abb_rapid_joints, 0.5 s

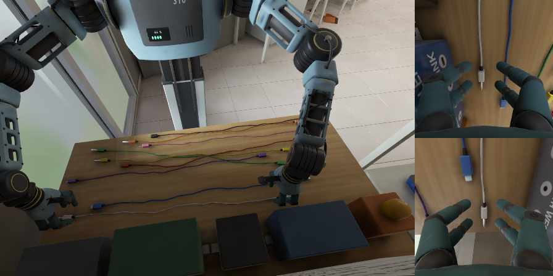R joints 69 55 -92 66 87 -67 15, 520 -415 56, 0 0 -100, 100 -5 0, 38, tips 19 -27 131, 19 27 131, -19 27 131, -19 -27 131. L joints 68 41 -89 67 80 -72 26, 547 284 56, -1 0 -100, -100 4 1, 38, tips 18 27 131, 19 -27 131, -19 -27 131, -19 27 131. Torso joints 796. Base. Camera 741 42 674, -59 4 -81, 13 99 -4
T_ROB_R: MoveAbsJ [68.9,54.8,-92.4,65.7,86.7,-67.1,14.6], vmax, fine, tool0;
T_ROB_R: g_MoveTo 38.4;
T_ROB_R: Set_thumb [18.7,-27.5,130.7];
T_ROB_R: Set_index [18.6,27.1,130.9];
T_ROB_R: Set_middle [-18.6,27.2,130.6];
T_ROB_R: Set_ring [-18.6,-27.5,130.7];
T_ROB_L: MoveAbsJ [68.0,40.8,-89.1,67.3,79.6,-71.5,25.6], vmax, fine, tool0;
T_ROB_L: g_MoveTo 37.8;
T_ROB_L: Set_thumb [18.5,26.9,130.8];
T_ROB_L: Set_index [18.6,-27.2,130.9];
T_ROB_L: Set_middle [-18.6,-27.3,131.0];
T_ROB_L: Set_ring [-18.6,27.1,131.0];
Set_torso [795.7];
Set_base [0.0,0.0,0.0];

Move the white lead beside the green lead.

T_ROB_R: MoveAbsJ [68.8,54.6,-92.5,65.7,86.5,-67.0,14.9], vmax, fine, tool0;
T_ROB_R: g_MoveTo 38.5;
T_ROB_R: Set_index [18.6,27.5,130.8];
T_ROB_R: Set_middle [-18.6,27.1,130.7];
T_ROB_R: Set_ring [-18.6,-27.9,130.8];
T_ROB_L: MoveAbsJ [67.9,41.1,-89.0,67.3,79.5,-71.3,25.4], vmax, fine, tool0;
T_ROB_L: g_MoveTo 38.1;
T_ROB_L: Set_index [18.6,-27.6,131.1];
T_ROB_L: Set_middle [-18.6,-27.9,131.5];
T_ROB_L: Set_ring [-18.6,27.4,130.5];
Set_base [-0.1,0.1,0.0];
